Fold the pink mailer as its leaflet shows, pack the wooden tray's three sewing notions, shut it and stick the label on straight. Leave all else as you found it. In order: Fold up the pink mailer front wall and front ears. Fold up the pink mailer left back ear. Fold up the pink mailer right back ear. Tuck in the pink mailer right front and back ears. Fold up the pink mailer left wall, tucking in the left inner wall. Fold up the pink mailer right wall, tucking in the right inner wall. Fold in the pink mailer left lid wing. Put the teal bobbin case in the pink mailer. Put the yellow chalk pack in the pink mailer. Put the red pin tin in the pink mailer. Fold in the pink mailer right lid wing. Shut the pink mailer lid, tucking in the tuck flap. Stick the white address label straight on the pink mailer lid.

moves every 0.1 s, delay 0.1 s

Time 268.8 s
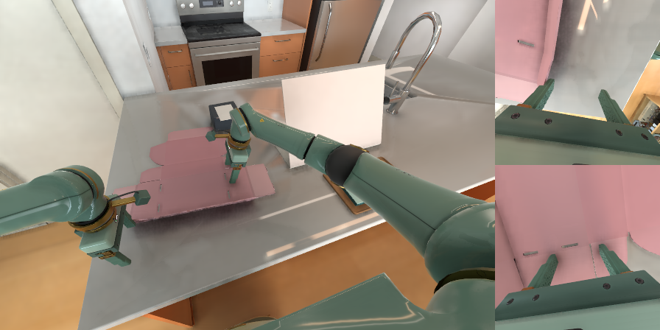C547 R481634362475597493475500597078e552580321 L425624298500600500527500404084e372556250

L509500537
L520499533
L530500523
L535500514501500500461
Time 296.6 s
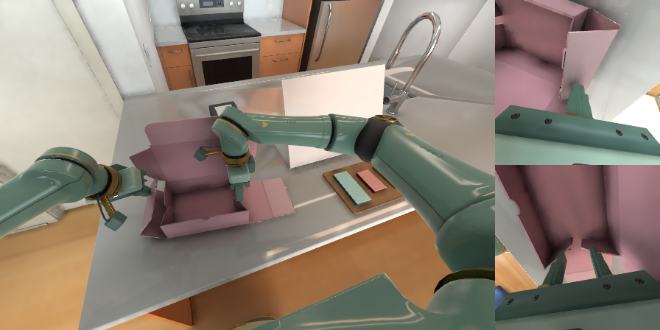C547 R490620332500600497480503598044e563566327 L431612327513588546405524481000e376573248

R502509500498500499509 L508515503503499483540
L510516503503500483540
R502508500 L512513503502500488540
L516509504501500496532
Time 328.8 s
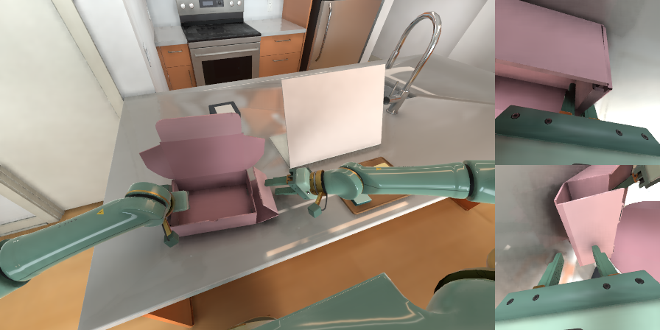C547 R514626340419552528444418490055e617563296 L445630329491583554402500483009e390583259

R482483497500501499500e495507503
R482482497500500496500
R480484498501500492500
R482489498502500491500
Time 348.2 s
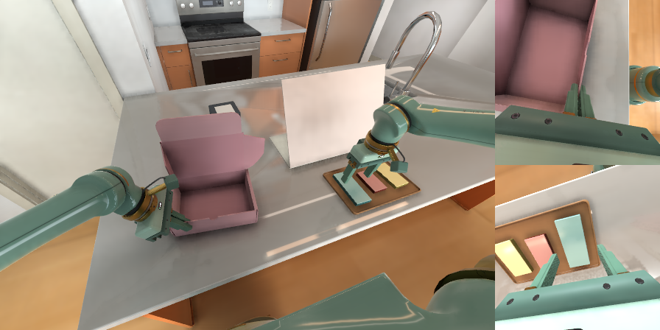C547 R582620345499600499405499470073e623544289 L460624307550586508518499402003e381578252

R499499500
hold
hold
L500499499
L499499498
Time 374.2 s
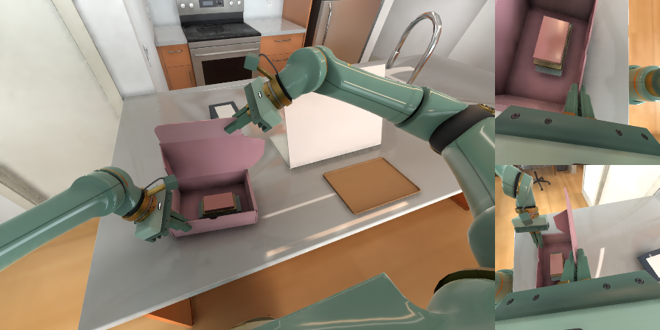C547 R484576347422562502482474595002e593556319 L460624307550586508518499402003e381578252

R501504495529500505500
R501504496528500505500e514506489
R501505496527499504500
R501505496527499504500
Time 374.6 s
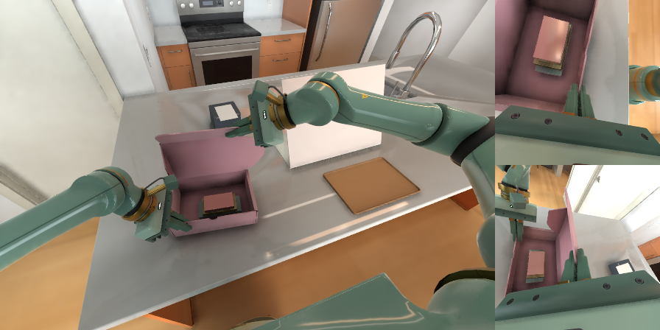C547 R485577344418550526486438577002e600558314 L460624307550586508518500402003e381578252

R500505496527499505500
R500505496523499504500e504528486
R500504497519499503500e502532485
R499504497517499503500e496544480
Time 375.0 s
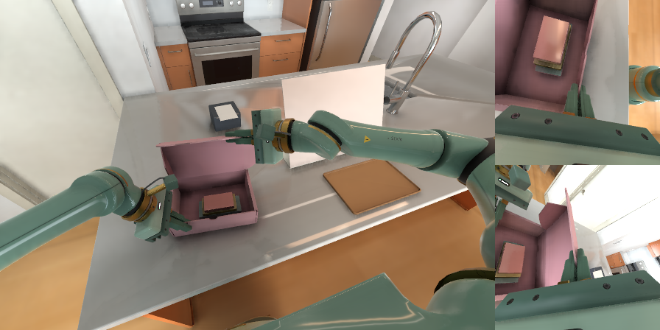C547 R485578342414532541491413549002e604567308 L460624307550586508518499402003e381578252

R498504498519499503500e489563468
R500505499521500504500e483570458
R502506501524501504500e483561454
R501507501526501505500e485545458
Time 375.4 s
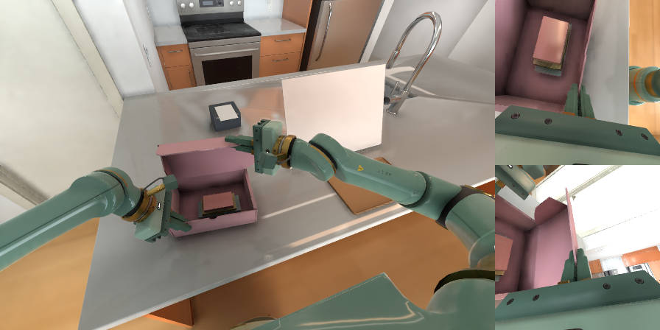C547 R485580341412516546495403524002e600589296 L460624307550586509519499402003e381578251

R501508501527501505500e489530466
R500508501528501505500e491521475
R500507501523501503518e493513484
R501504501512501501500
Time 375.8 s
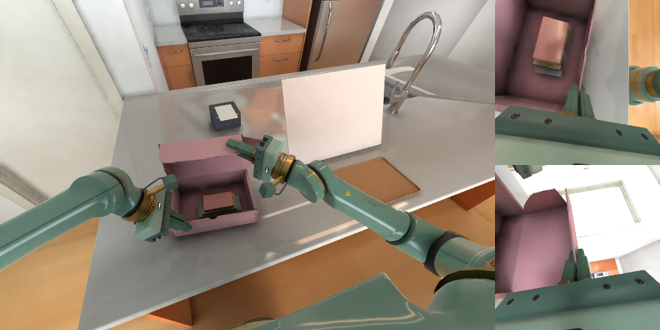C547 R485582342413489547504401485002e596603282 L460624307550586509518500402003e381578252

hold
hold
R501500500493501499508
R503496499479501496500e495505497
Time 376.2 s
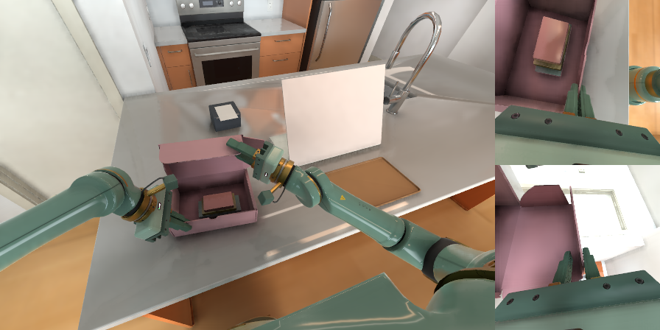C547 R485583342413483546505404474021e595605280 L460624307550586509518500402003e381578252

R507491497466501494507e490506500
R513488495461502492500e493499512
R520485496461503492504e501485528
R527484499461504491500e510470540
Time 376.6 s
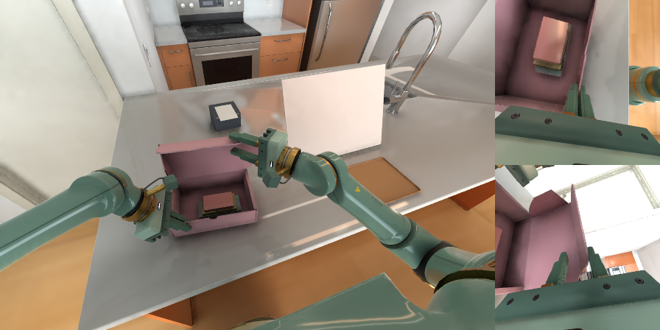C547 R488580341414510549497401516036e592606281 L460624307550586509518500402003e381578251

R532485503460505490500e515460542
R537491508461504490500e518457535
R541505512460502491500
R542527514460501492500
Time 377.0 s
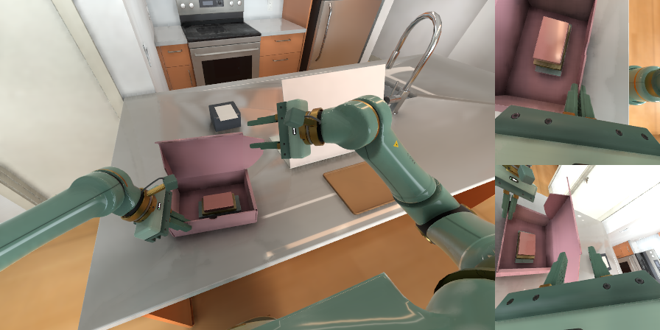C547 R501575342420548537487426566040e598592296 L460624307550586509518500402003e381578251

R535546514462501493476
R519560510468500494500
R503562509474500495470
R493555514479500496500
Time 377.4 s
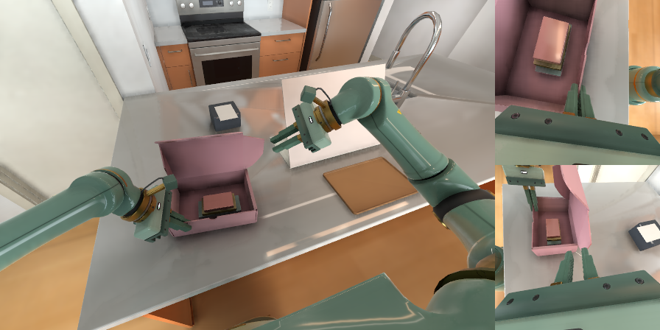C547 R514592347426567506482472594017e602586298 L460623307550586509518500402003e381578251

R486542521482500498500
R476523524487500503500
R473508521493501505500
R483501511498501503500
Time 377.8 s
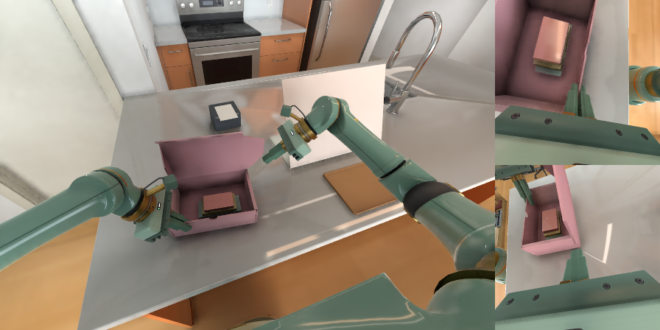C547 R508610354427567486481499598000e590589305 L460623307550586509518500402003e381578251

R495499503
hold
hold
hold
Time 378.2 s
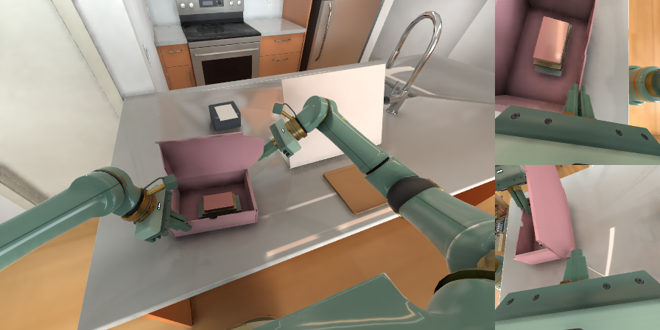C547 R504610357425565485481501598000e585590307 L460623307550586509518500402003e381578251

R495500498499499505500
R490500494498498509517
R485500488499499507500
R482499483500500503523e493512492
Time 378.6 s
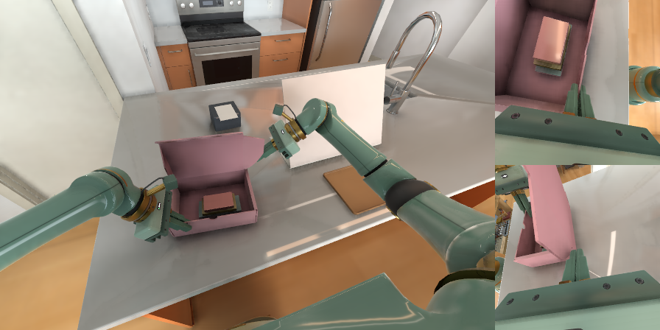C547 R502611357422560483480501598014e584592306 L460623307550586509518499402003e381578251

R477499481e490512494
R475499485500500501509e487509498
R473500491e484506502
R475499497500500500463e482503505
